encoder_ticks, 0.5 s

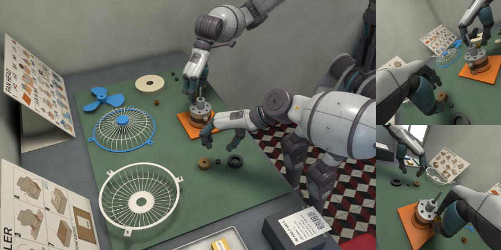R joints 19 41 -21 124 41 -67 8, 550 -171 109, 5 9 -99, 85 53 9, 11, tips 21 36 153, 23 80 155, 9 54 92. L joints 77 54 -98 121 18 -42 64, 582 83 103, 17 -12 -98, -82 53 -21, 44, tips 21 -26 153, 34 -90 154, 9 -90 154. Torso joints 549. Base. Camera 943 701 844, -28 -68 -68, -92 40 -2
2269,2516,1805,3454,2520,1289,2136,11,21,36,153,23,80,155,9,54,92,2920,2667,937,3429,2249,1570,2777,44,21,-26,153,34,-90,154,9,-90,154,549,0,0,2048

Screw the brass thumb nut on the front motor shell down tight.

2230,2439,1837,3489,2344,1208,2327,0,23,56,147,27,59,148,9,54,89,2920,2668,937,3429,2249,1571,2777,44,21,-26,153,34,-90,154,9,-90,154,549,0,0,2048
